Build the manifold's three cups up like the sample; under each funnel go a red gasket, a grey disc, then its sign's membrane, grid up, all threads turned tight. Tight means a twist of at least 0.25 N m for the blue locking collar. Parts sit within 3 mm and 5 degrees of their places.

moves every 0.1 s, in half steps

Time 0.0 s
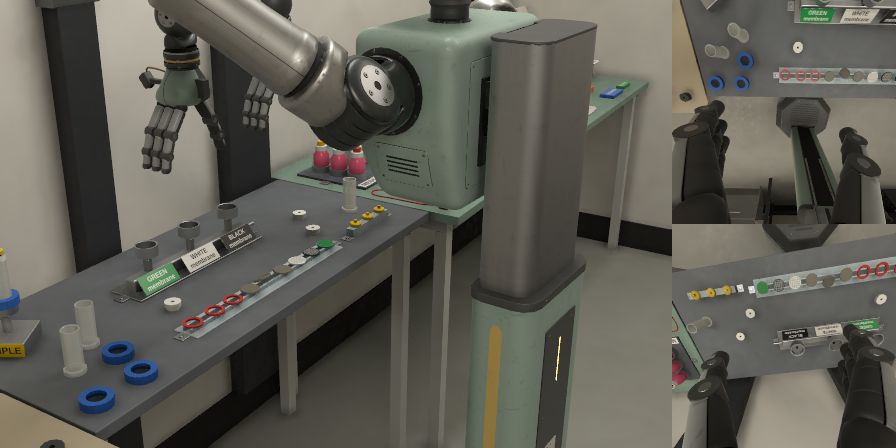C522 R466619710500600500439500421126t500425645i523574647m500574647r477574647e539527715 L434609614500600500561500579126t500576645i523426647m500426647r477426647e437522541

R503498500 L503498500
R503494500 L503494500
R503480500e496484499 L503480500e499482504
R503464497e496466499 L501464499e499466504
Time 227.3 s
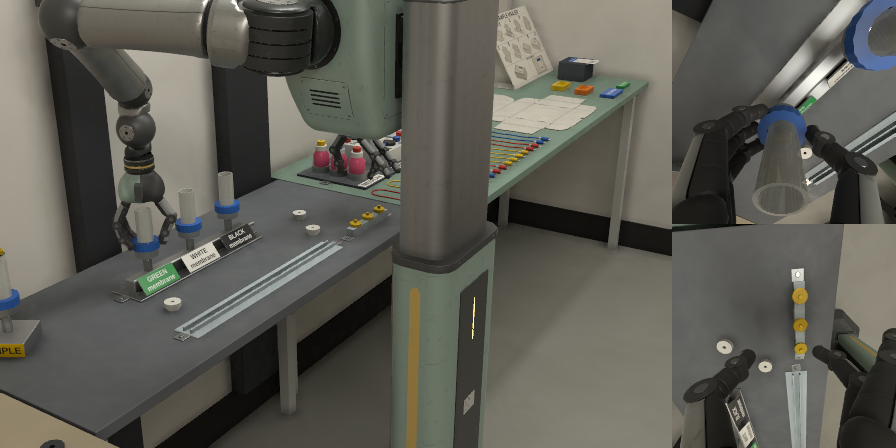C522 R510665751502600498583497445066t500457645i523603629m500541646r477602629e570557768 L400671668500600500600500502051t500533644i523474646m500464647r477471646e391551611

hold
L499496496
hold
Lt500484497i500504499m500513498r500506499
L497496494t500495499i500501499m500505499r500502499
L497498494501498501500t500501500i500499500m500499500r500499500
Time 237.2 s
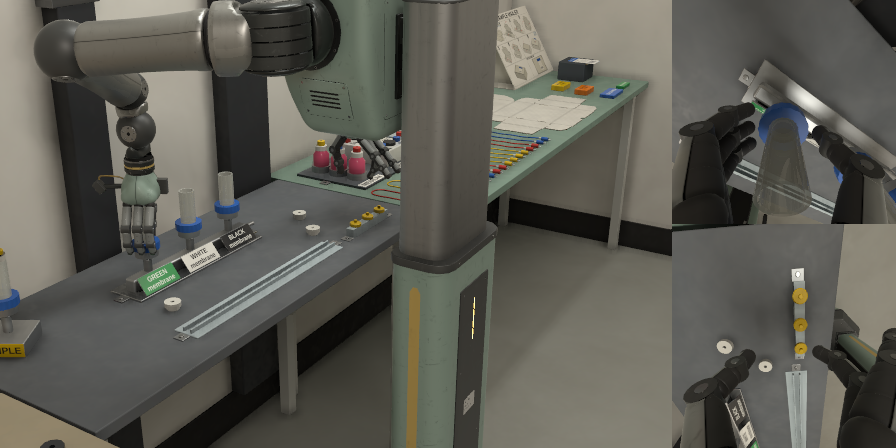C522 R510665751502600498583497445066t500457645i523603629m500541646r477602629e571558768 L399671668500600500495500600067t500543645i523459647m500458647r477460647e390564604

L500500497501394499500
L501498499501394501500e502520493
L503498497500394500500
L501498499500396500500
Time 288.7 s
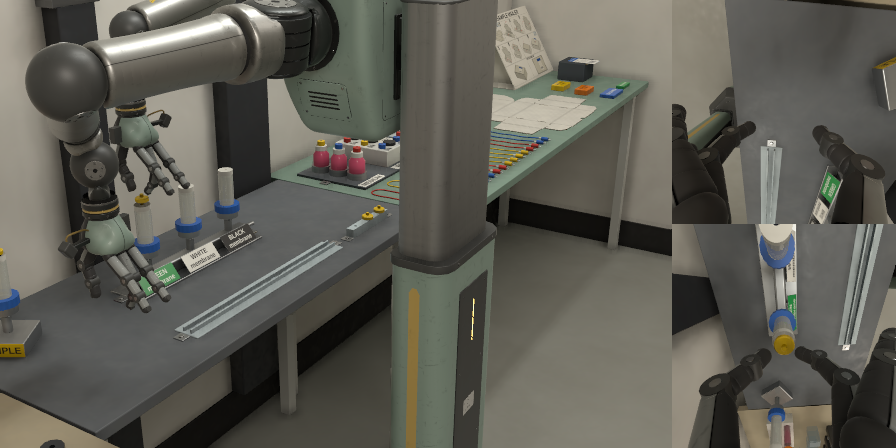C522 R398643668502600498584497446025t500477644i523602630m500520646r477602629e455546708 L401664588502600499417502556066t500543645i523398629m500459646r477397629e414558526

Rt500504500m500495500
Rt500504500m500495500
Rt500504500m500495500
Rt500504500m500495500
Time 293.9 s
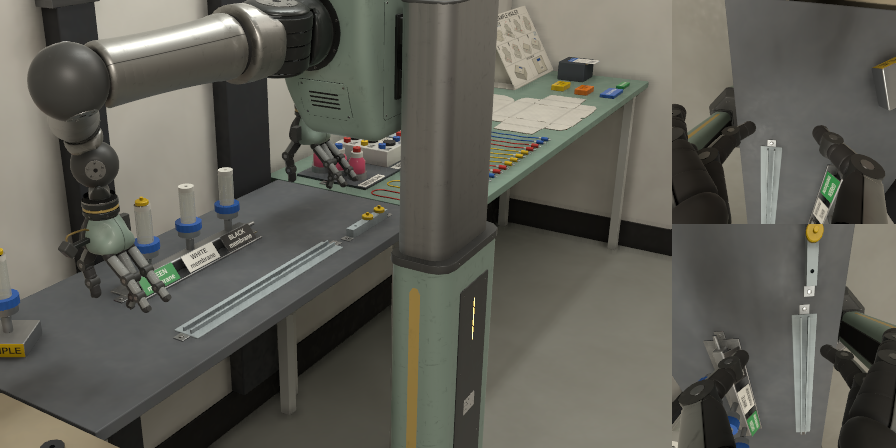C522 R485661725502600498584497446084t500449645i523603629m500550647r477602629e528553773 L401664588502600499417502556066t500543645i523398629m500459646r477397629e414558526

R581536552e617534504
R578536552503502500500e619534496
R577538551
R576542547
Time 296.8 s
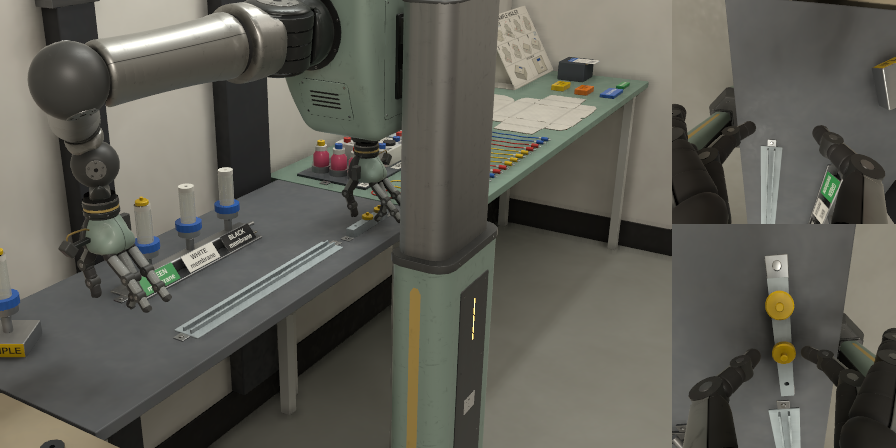C522 R517690746502600499584497445043t500465645i523603629m500526647r477602629e566567769 L401664588502600499417502556066t500543645i523398629m500459646r477397629e414558526

Rt500512500m500489500
Rt500512500m500495500
Rt500512500m500499500
R501490499t500503498i500498501m500493497
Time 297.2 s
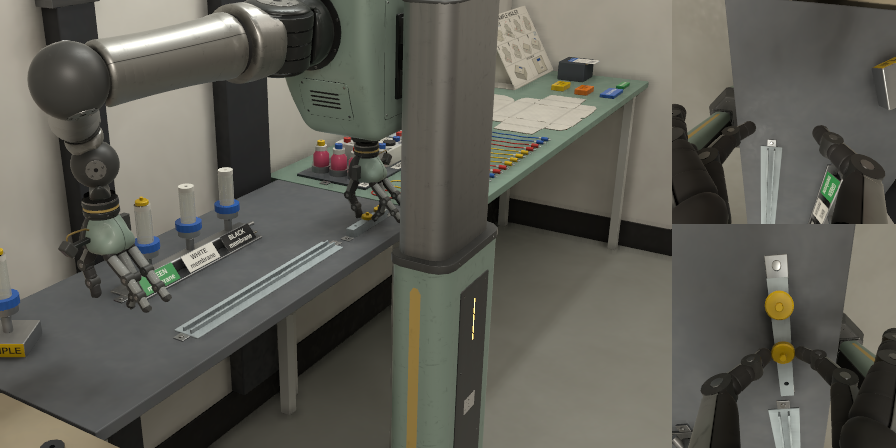C522 R517690746502600499584497445026t500476645i523603629m500520647r477602629e566567769 L401664589502600499417502556066t500543645i523398629m500459646r477397629e414558526

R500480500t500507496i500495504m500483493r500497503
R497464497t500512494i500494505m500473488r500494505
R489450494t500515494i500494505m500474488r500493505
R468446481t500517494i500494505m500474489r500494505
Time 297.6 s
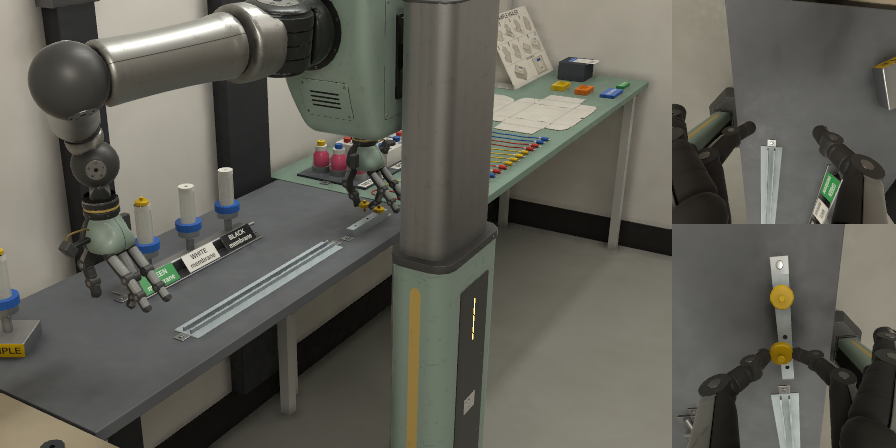C522 R515681745502600499583498445022t500476644i523596634m500516645r477596634e569565768 L401664589502600499417502556066t500543645i523398629m500459646r477397629e414558526

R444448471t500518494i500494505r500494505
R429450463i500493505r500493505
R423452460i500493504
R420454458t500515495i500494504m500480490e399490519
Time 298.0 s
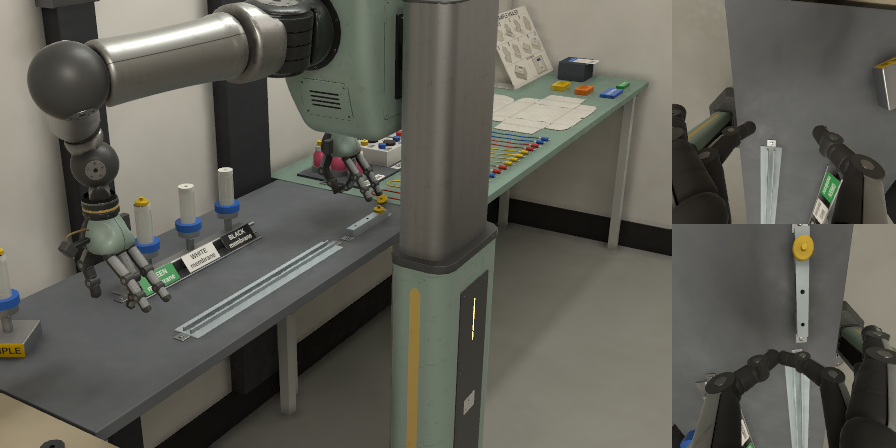C522 R498671737502600499583498445000t500487641i523588640m500500639r477589640e555565772 L401664589502600499417502556066t500543645i523398629m500459646r477397629e414558526

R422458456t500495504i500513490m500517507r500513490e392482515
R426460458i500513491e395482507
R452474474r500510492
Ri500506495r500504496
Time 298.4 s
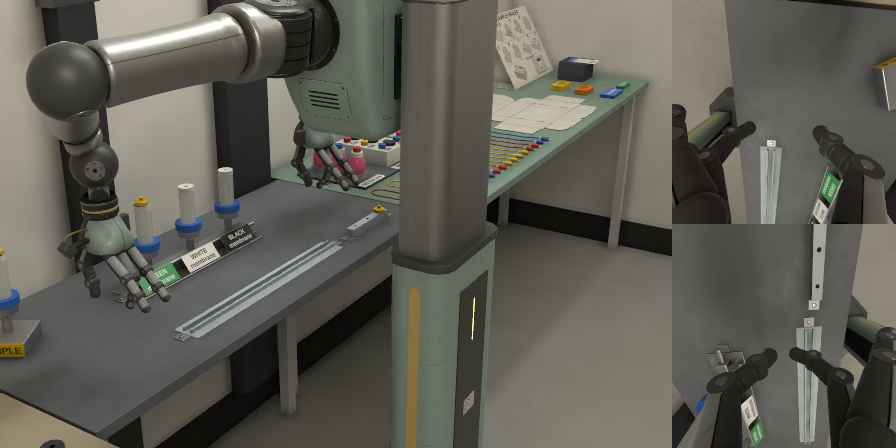C522 R485664730502600499583497445014t500483645i523600632m500515646r477601631e534562773 L401664588502600499417502556066t500543645i523398629m500459646r477397629e414558526

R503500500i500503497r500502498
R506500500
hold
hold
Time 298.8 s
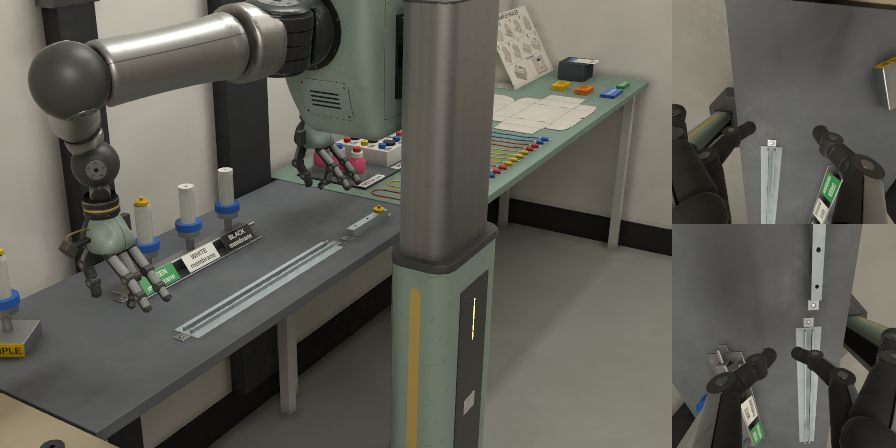C522 R485664730502600499583498445016t500482645i523602629m500516646r477603629e534562773 L401664588502600499417502556066t500543645i523398629m500459646r477397629e414558526

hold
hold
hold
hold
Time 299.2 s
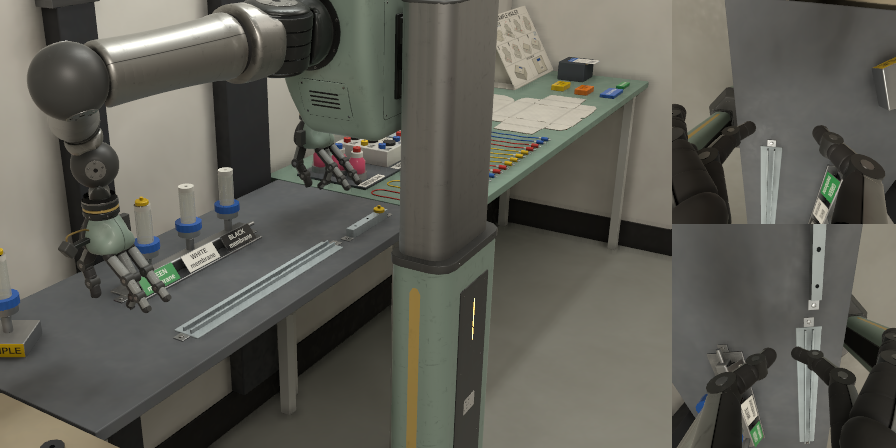C522 R485664730502600499583497445016t500482645i523602629m500516646r477603629e534562773 L401664588502600499417502556066t500543645i523398629m500459646r477397629e414558526

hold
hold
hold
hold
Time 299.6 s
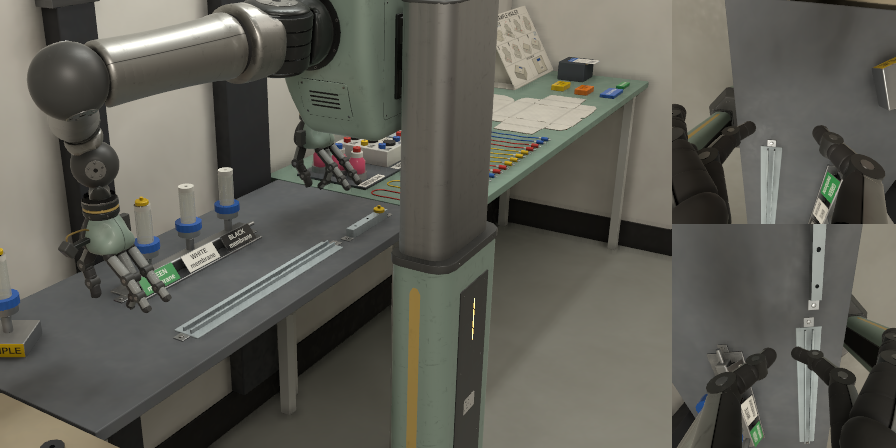C522 R485664730502600499583497445016t500482645i523603629m500516646r477603629e534562773 L401664588502600499417502556066t500543645i523398629m500459646r477397629e414558526

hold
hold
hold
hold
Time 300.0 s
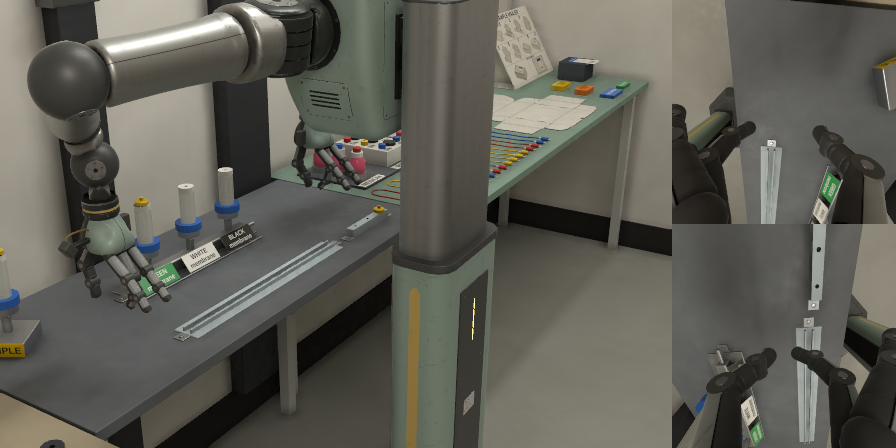C522 R485664730502600499583497445016t500482645i523603629m500516646r477603629e534562773 L401664588502600499417502556066t500543645i523398629m500459646r477397629e414558526

hold
hold
hold
hold
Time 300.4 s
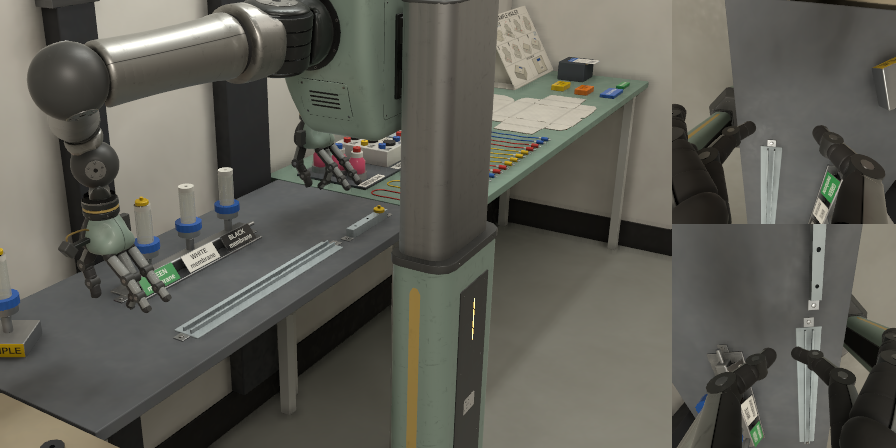C522 R485664730502600499583497445016t500482645i523603629m500516646r477603629e534562773 L401664588502600499417502556066t500543645i523398629m500459646r477397629e414558526

hold
hold
hold
hold
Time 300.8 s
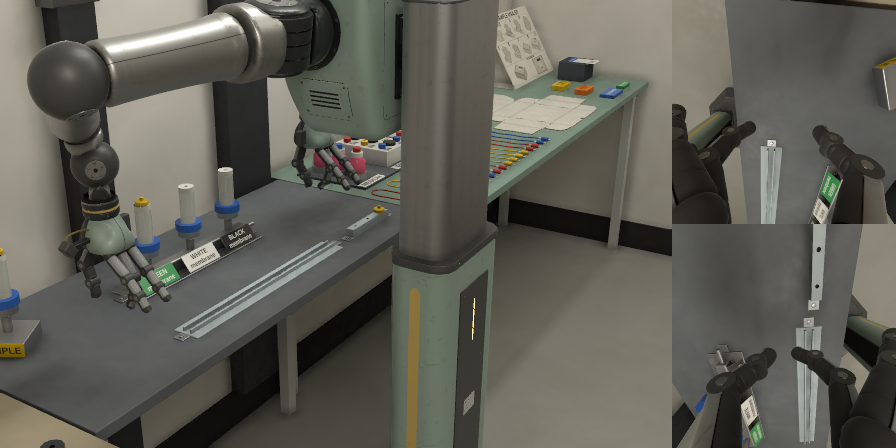C522 R485664730502600499583497445016t500482645i523603629m500516646r477603629e534562773 L401664588502600499417502556066t500543645i523398629m500459646r477397629e414558526

hold
hold
hold
hold
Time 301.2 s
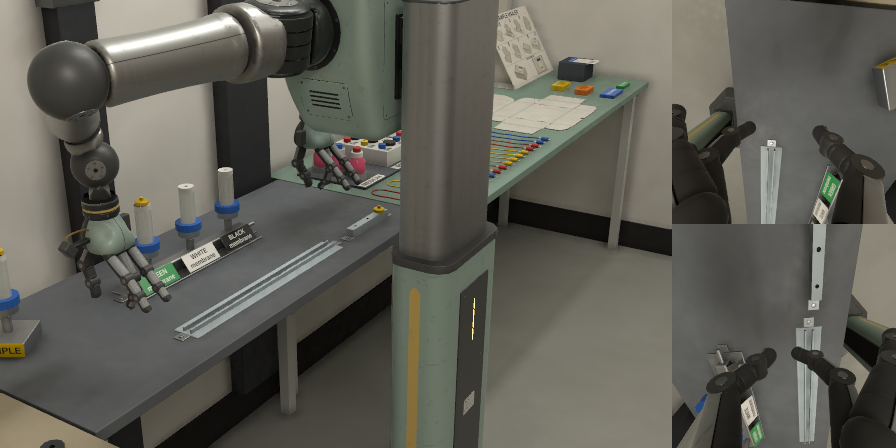C522 R485664730502600499583497445016t500482645i523603629m500516646r477603629e534562773 L401664588502600499417502556066t500543645i523398629m500459646r477397629e414558526

hold
hold
hold
hold
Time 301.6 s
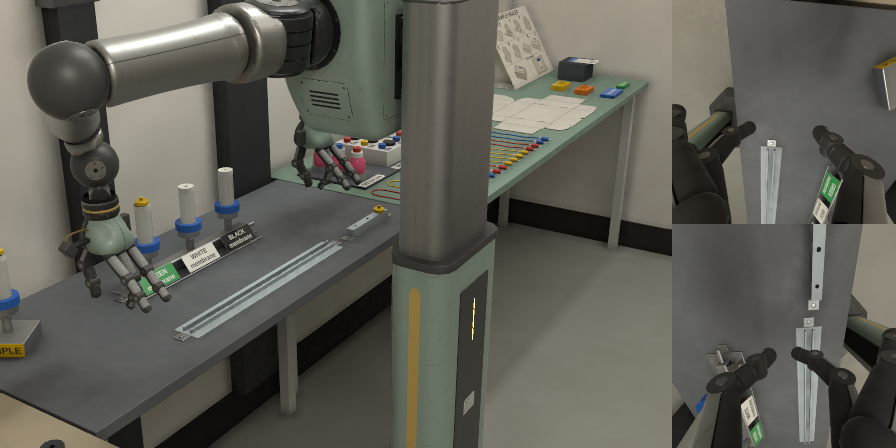C522 R485664730502600499583497445016t500482645i523603629m500516646r477603629e534562773 L401664588502600499417502556066t500543645i523398629m500459646r477397629e414558526

R514502509t500498500m500502500
R528508517t500495500m500505500
R543514528t500492500m500509500
R553516535t500489500m500511500
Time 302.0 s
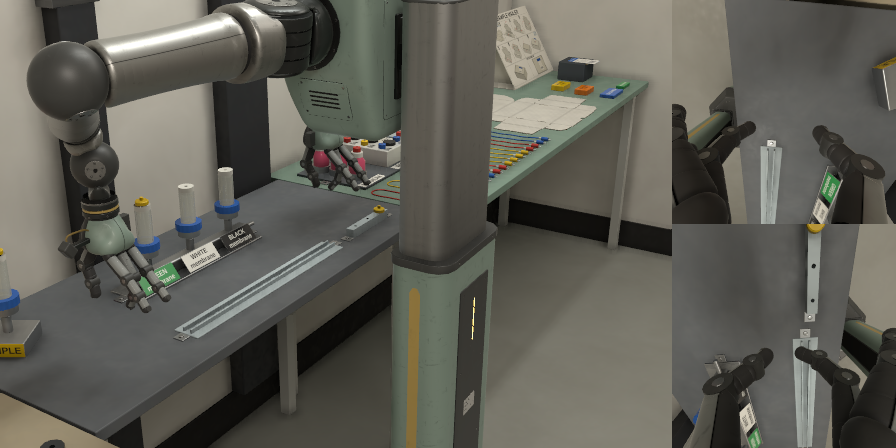C522 R491666733502600499583497445024t500478645i523603629m500520646r477603629e542562773 L401664588502600499417502556066t500543645i523398629m500459646r477397629e414558526

R564520544t500488500m500512501
R571524551t500487500m500512501
R574528551t500487500m500512500
R575530552t500487500m500512500
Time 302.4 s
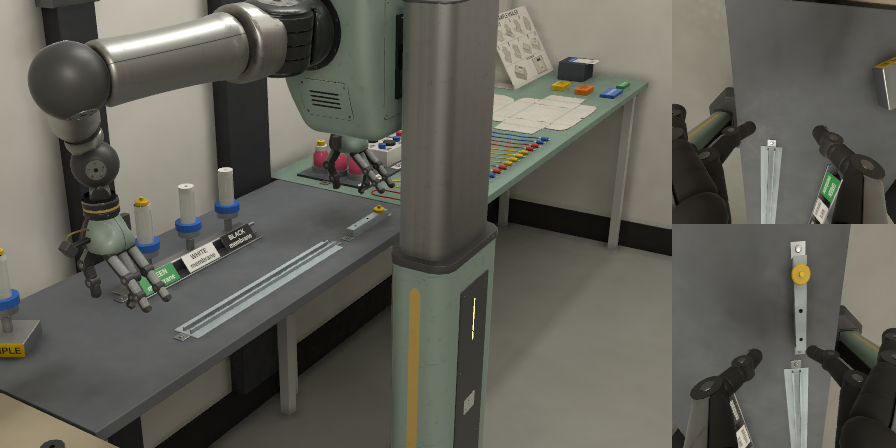C522 R508672745502600498583497445055t500463645i523603629m500536647r477603629e562563770 L401664588502600499417502556066t500543645i523398629m500459646r477397629e414558526

R573530549t500487500m500512500
R567530546t500487500m500512500
R557528539
R545526532
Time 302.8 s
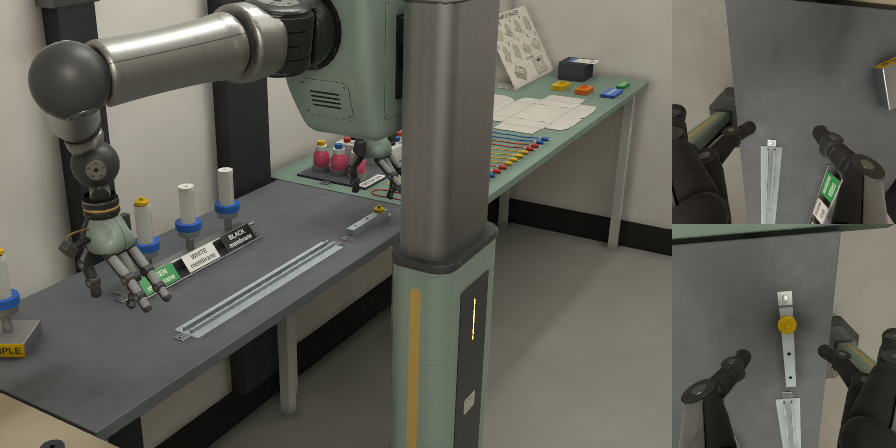C522 R521679755502600498583497445080t500451645i523603629m500548647r477603629e577562765 L401664589502600499417502556066t500543645i523398629m500459646r477397629e414558526

R529522519
R517518509
R507508504
R501500501
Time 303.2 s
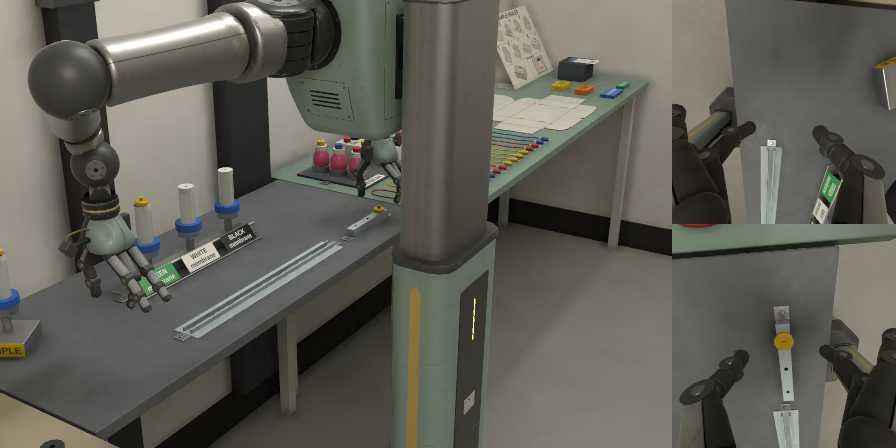C522 R524682757502600498584497445082t500449645i523603629m500549647r477603629e579562764 L401664589502600499417502555066t500543645i523398629m500459646r477397629e414558526

hold
hold
R501510499t500503500m500499500
R501522499t500506500m500495500
R501530499t500509500m500492500
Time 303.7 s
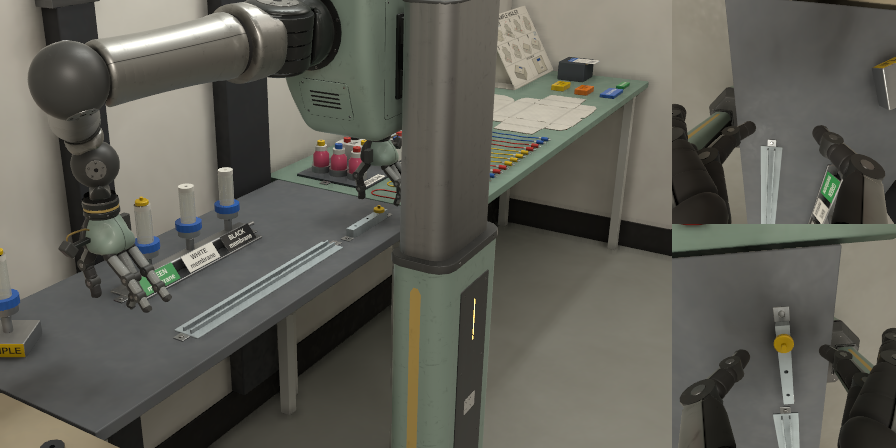C522 R524684757502600499584497445079t500451645i523603629m500548647r477603629e578563764 L401664589502600499417502556066t500543645i523398629m500459646r477397629e414558526

R501532499t500510500m500489500
R500524497t500508500m500489500
R501514499t500506500m500488500
R501504499t500506500m500488500
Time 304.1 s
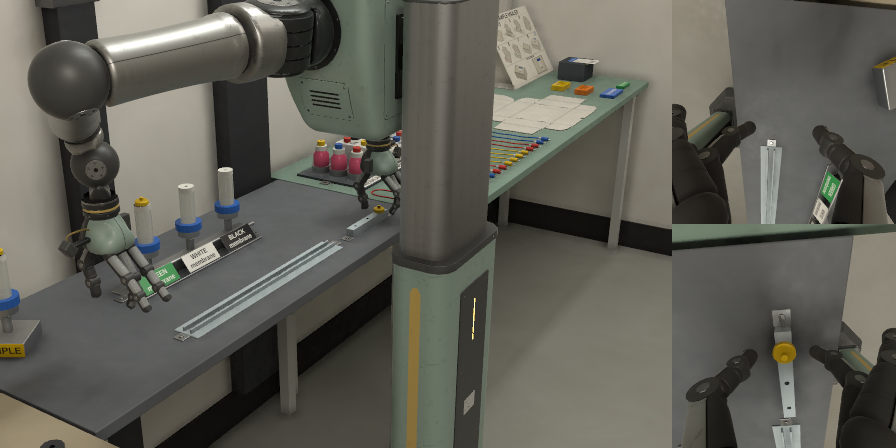C522 R524690757502600499584497445058t500460645i523603629m500536647r477603629e575564766 L401664589502600499417502556066t500543645i523398629m500459646r477397629e414558526

Rt500508500m500488500
Rt500511500m500488500
Rt500512500m500488500
Rt500513500m500494500
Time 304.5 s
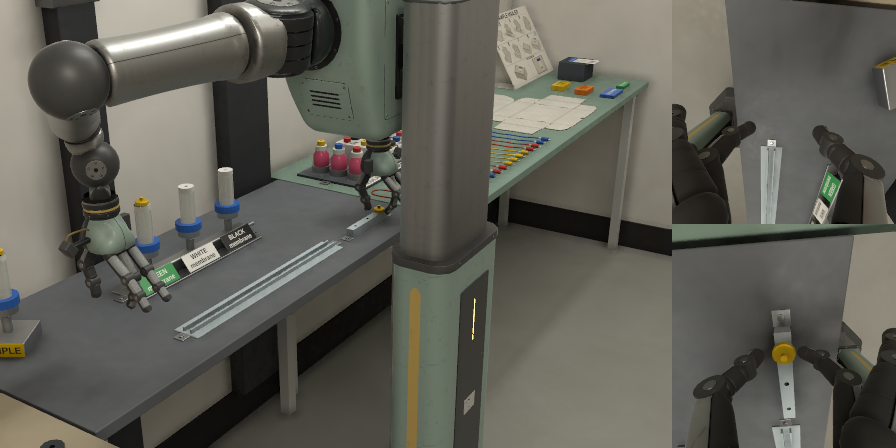C522 R524690757502600499584497445035t500470646i523603629m500522647r477603629e575564766 L401664589502600499417502556066t500543645i523398629m500459646r477397629e414558526

Rt500512499m500495499
R501490499t500504498i500499501m500492497r500499501
R499480499t500507496i500495504m500483493r500494505
R494466497t500513494i500494505m500473488
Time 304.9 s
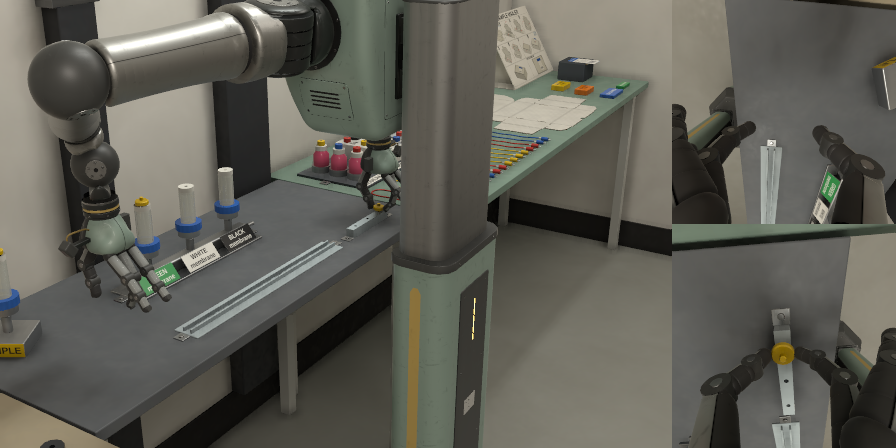C522 R524688757502600499584497445024t500476645i523601630m500518646r477601630e576564765 L401664589502600499417502556066t500543645i523398629m500459646r477397629e414558526

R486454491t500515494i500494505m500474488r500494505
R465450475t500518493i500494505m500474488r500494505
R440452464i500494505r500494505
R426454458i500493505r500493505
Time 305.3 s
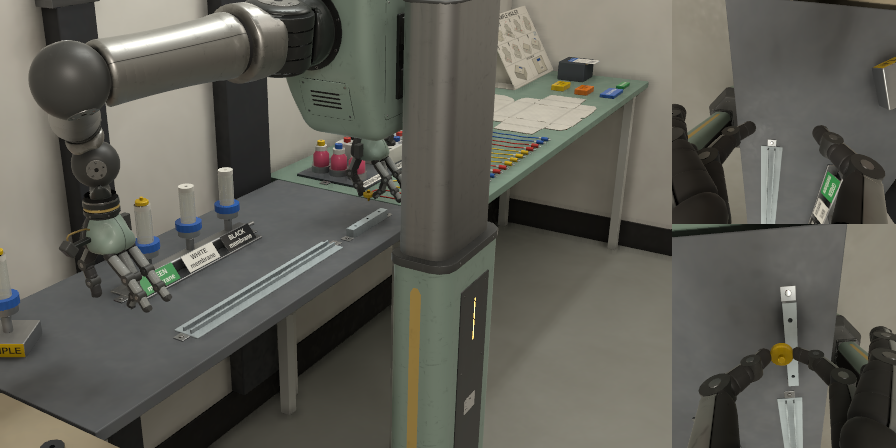C522 R516678752502600499583498445022t500477644i523594636m500516646r477594636e574563766 L402664588502600499417502555066t500543645i523398629m500459646r477397629e414558526

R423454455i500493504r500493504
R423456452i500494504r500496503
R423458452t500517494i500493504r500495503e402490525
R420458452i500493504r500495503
